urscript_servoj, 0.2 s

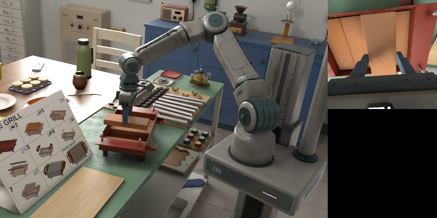R joints -61 -51 -112 106 -54 63 30, 209 -473 146, 1 0 -100, 86 51 0, 62. Torso joints 501. Base. Camera 1155 413 802, -72 -54 -43, -63 78 7
servoj([-1.0695, -0.8918, -1.9601, 1.8426, -0.9419, 1.0927, 0.5175])
rq_move(111)
set_torso([0.501])
set_base([0.000, 0.000, 0.0000])

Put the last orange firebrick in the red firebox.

servoj([-1.0617, -0.9155, -1.9866, 1.8458, -0.9675, 1.0785, 0.5023])
rq_move(134)
set_base([0.000, 0.000, 0.0005])
